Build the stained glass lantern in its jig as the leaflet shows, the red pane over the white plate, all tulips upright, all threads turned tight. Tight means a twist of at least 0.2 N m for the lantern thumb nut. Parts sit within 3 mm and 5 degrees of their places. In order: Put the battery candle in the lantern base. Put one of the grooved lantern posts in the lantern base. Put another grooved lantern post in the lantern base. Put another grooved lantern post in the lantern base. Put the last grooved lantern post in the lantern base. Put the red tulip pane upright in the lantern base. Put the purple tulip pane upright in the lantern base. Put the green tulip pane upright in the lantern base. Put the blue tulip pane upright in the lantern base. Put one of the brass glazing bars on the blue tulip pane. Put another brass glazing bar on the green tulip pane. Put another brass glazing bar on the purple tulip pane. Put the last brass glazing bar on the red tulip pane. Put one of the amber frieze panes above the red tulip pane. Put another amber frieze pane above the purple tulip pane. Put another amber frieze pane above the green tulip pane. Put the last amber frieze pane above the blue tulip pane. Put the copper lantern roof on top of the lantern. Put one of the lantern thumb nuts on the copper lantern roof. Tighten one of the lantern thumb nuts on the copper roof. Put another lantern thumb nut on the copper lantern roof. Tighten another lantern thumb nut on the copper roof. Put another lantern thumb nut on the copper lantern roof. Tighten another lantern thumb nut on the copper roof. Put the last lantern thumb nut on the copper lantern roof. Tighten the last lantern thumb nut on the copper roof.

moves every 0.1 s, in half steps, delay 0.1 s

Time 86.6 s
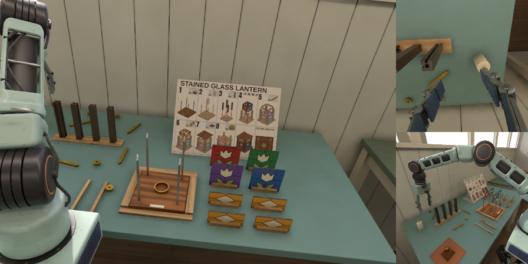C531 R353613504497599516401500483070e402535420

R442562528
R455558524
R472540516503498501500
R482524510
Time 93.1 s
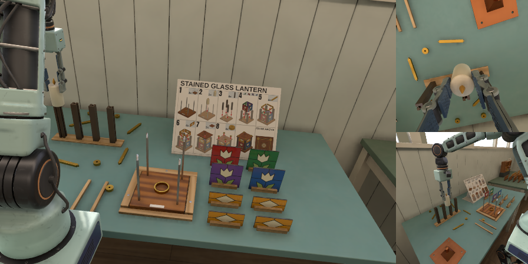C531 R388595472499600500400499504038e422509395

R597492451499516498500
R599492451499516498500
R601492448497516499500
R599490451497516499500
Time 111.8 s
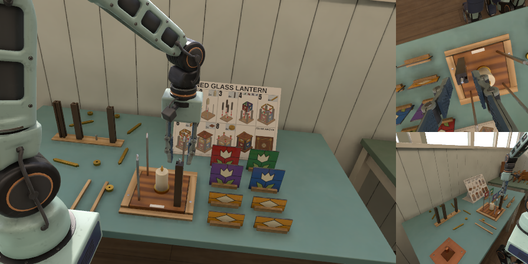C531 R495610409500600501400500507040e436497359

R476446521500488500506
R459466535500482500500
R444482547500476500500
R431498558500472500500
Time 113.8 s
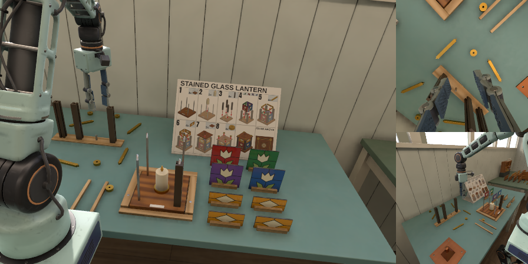C531 R420606471500600499450499414046e433506389

R419510566500466500500
R419512566503466501500
R423512565503466501500
R433510557502472499500
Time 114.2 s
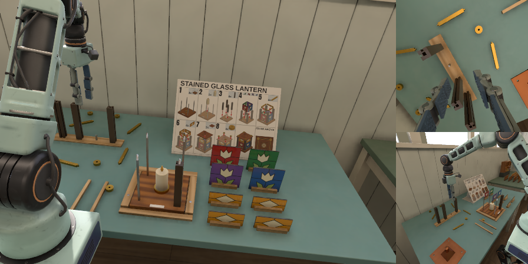C531 R402609485500600499474499403046e428515405

R442508547502476499500
R462506530503484501500
R477504519503490501500
R491502510
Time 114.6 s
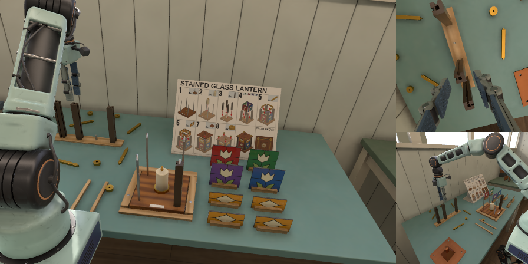C531 R389611495500600499492499400046e422525416

hold
hold
hold
hold
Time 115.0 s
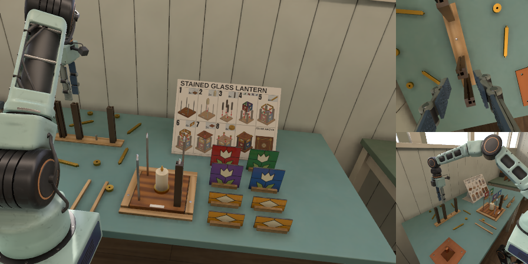C531 R388611497500600500494500400046e421526417

R502508499
R504518499
R504530499
R502540499
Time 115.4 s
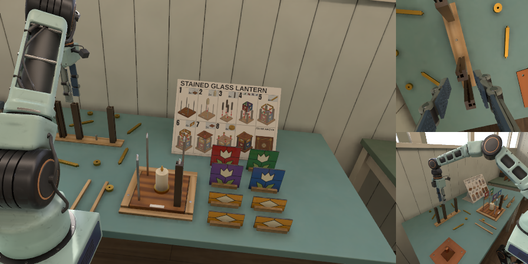C531 R388614496500600500494500400046e422526417

R502544499498502501500
R502542499
R501530502
R500520500
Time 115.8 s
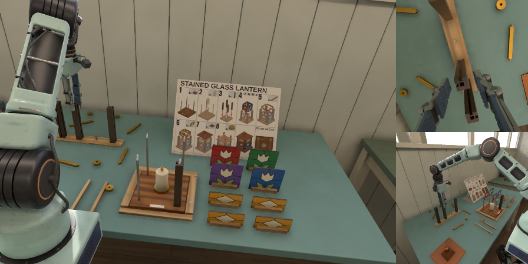C531 R389623496500600499493499400046e422529419

hold
hold
R500500500
R500500500500498500460
R500500500500500500460
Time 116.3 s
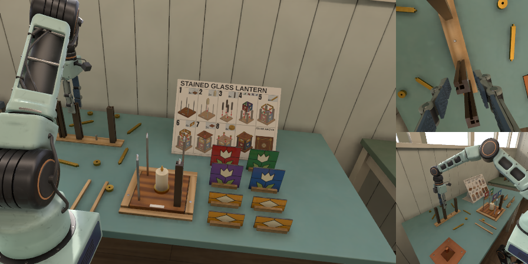C531 R389624496500600499493499400046e422529419

R500500500500500500460
R498500501500500500467
hold
R500500500
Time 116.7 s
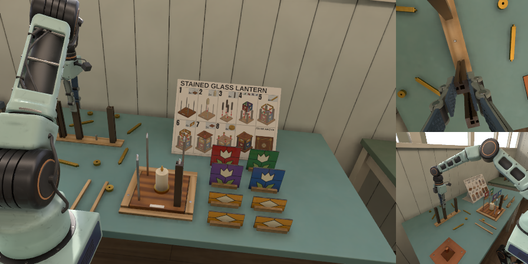C531 R389624496500600499493499400022e422529419

hold
hold
R500492500
R500480500
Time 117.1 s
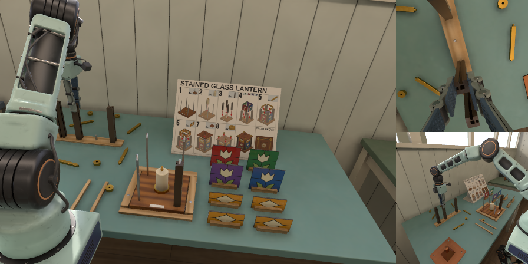C531 R389624496500600499493499400022e422529419

R500462500
R499446498
R501432497
R507426495500504500500
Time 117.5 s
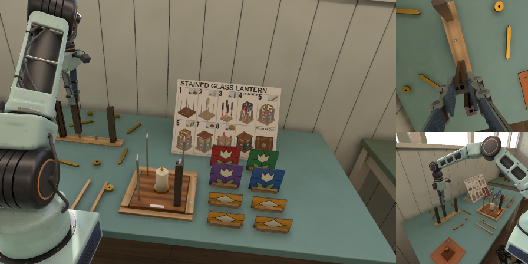C531 R389615496500600499493499400022e422527417

R518432490500510500500
R529442479500516500500
R543454470500524500500
R553464463500530500500
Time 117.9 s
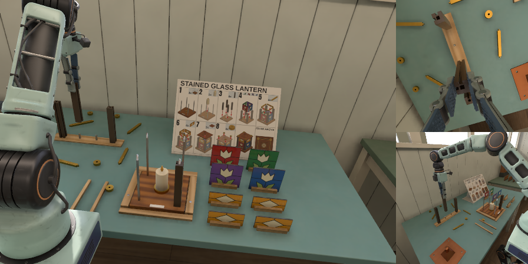C531 R393601493500600500484500401022e423522412

R560472458498534501500
R561474458498534501500
R561474458499534498500
R563474455499536498500
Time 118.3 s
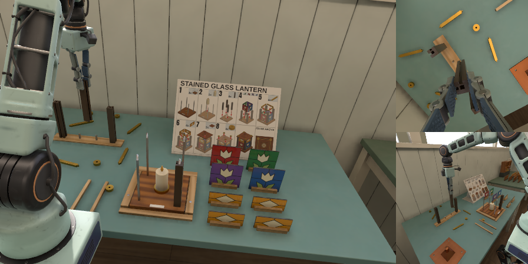C531 R407595484499600500459500409022e428512401

R561476456498536501500
R565476454498536501500
R565474454497536499500
R563474457497536499500
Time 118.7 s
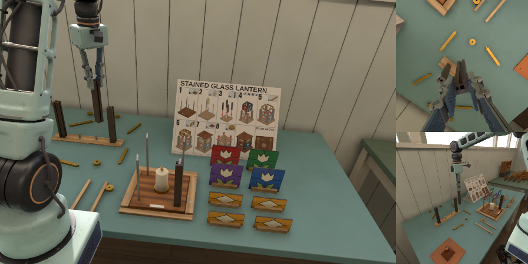C531 R420590474499600500436499423022e431505389

R561474458500536500500
R561476456500536500500
R565474454497536499500
R563474457497536499500
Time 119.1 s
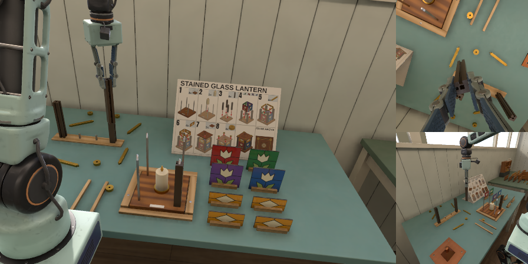C531 R434584464499600500417499444022e432501378

R563476457500534500500
R563476455500534500500
R563474455498536501500
R561476458497536499500
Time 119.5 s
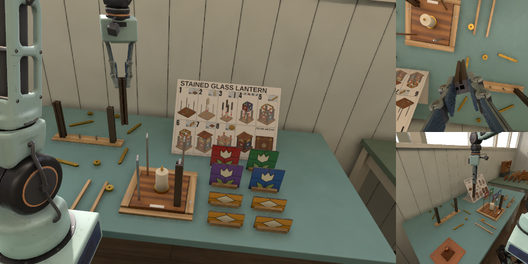C531 R448579455499600500405499468022e432498370

R561480458499536498500
R559484456499534498500
R555490462498530501500
R543496470498524501500
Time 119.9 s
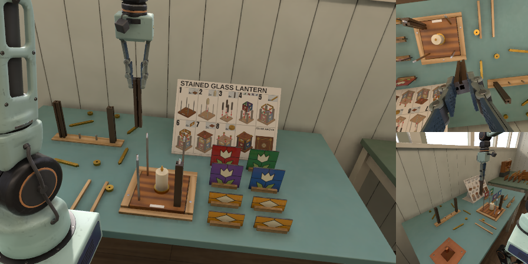C531 R461575445499600500400499494022e432497363

R531500479500518500500
R519502487499512498500
R509500495
R502500499
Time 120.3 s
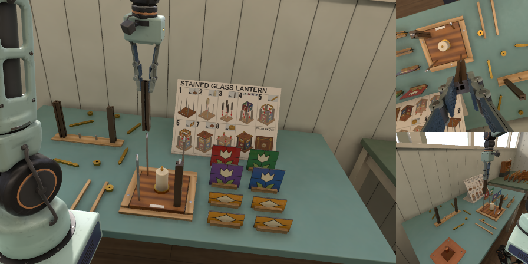C531 R467575441499600499400499507022e432497362

hold
hold
R500502500
R500506500
R500510500
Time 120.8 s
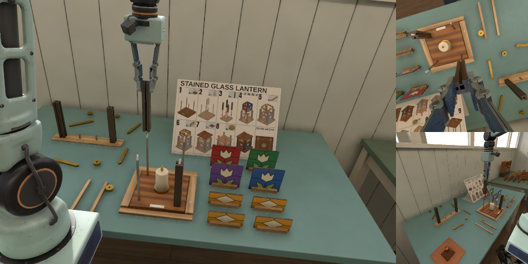C531 R467575441499600499400499506022e432497362

R499510498
R499510498
R500508500
R501506502
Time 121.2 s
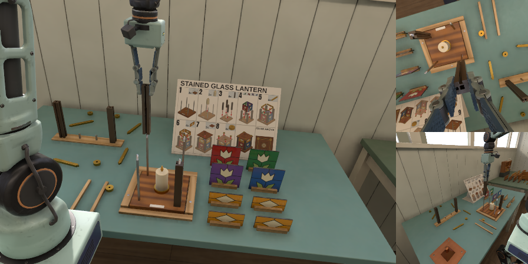C531 R467578441499600499400499506022e432497362

R500504500
hold
hold
R500500500
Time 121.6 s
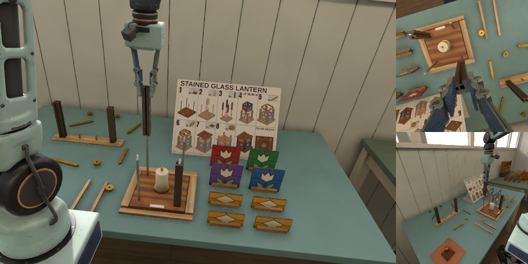C531 R467579441499600499400499506022e432497362

hold
hold
R500508500
R500522500
R500540500
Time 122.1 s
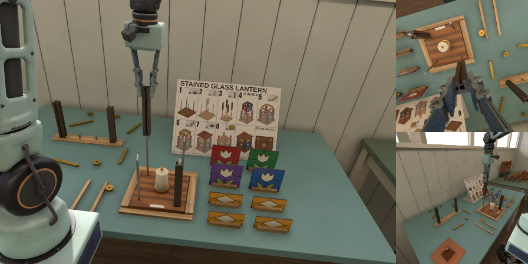C531 R467580441499600499400499506022e432497362

R500554500
R500564500
R500568500
R500570500
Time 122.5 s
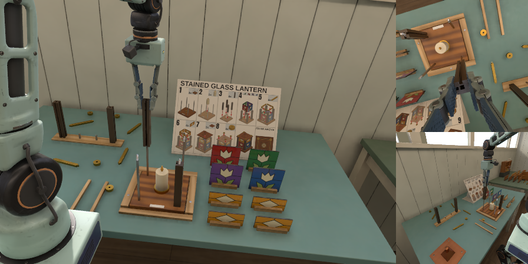C531 R467591441499600499400499506022e433497364

R500566500
R500566500
R500566500
R500564500
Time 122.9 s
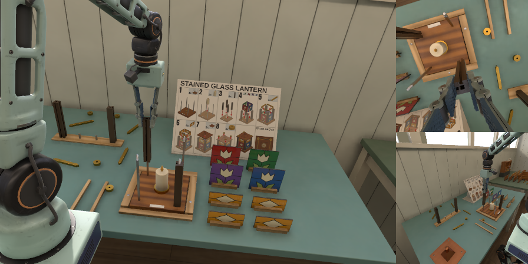C531 R467607441499600499400499506022e436499369

R500558500
R498542501
R498528501
R500516500
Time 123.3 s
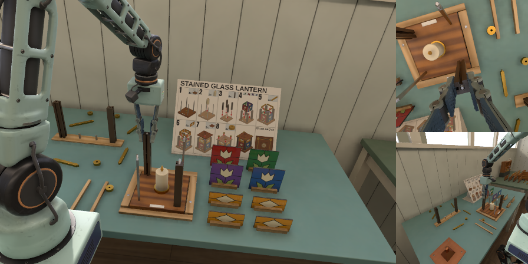C531 R467619441499600499400499506022e438500374

R500506500
hold
R500504500
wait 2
R500504500500500500518
hold
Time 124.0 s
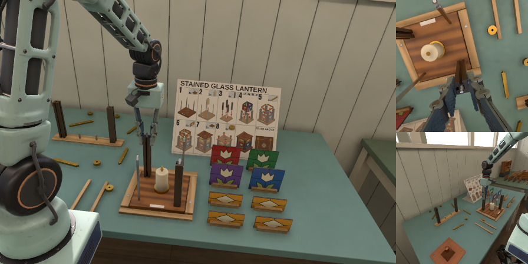C531 R467621441499600499400499506022e439501375

hold
hold
hold
hold
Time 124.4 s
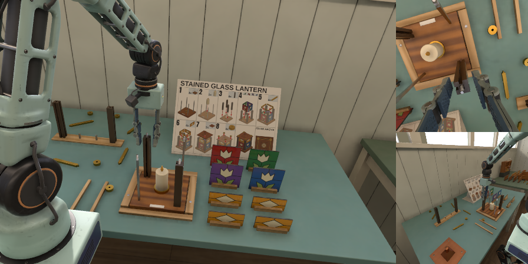C531 R467622441499600499400499506040e439501376

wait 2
R500492500
R500480500
R500464500
R500448500
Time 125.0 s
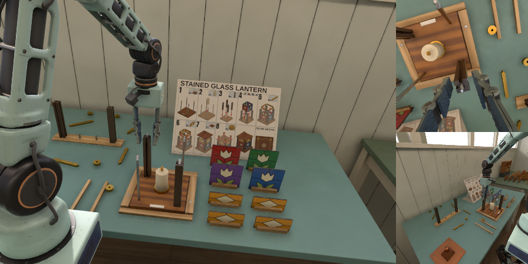C531 R467620441499600499400499506040e438500374

R498434501
R497428503
R488436515
R478450527500500500506
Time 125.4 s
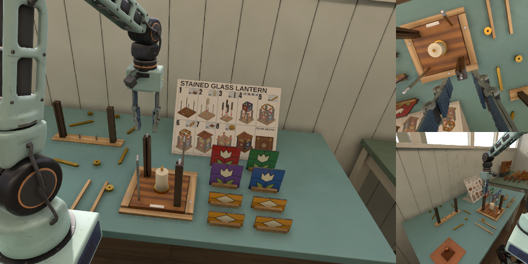C531 R467606441499600500400500506040e435498369

R463476545
R451494559
R444510570
R438518577
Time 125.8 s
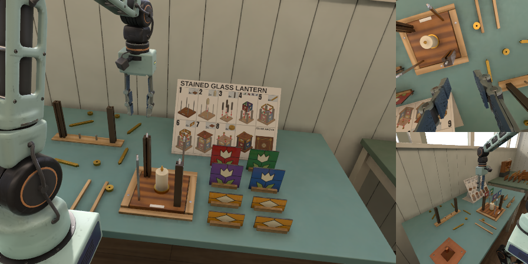C531 R459599451500600499400500507046e435499372

R435522580
R434520578e506524559
R435520580e502528561
R436520579
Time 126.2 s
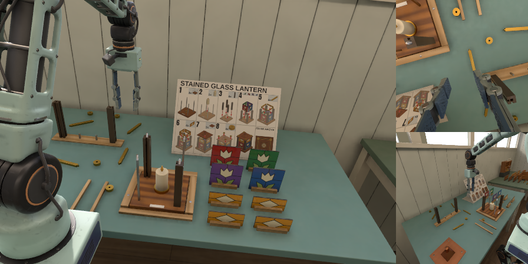C531 R445604468500600499400500506046e435504386

R435522580503498501500
R436520577
R444518566
R455514554
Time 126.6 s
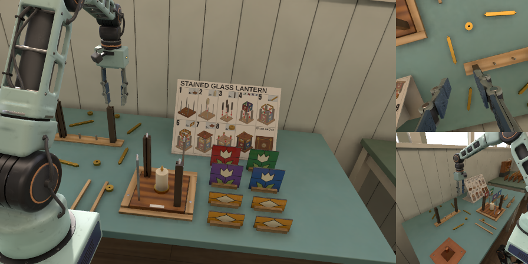C531 R431608485500600499400500506046e433513401

R471510538
R481506524502500499500
R493502511
hold
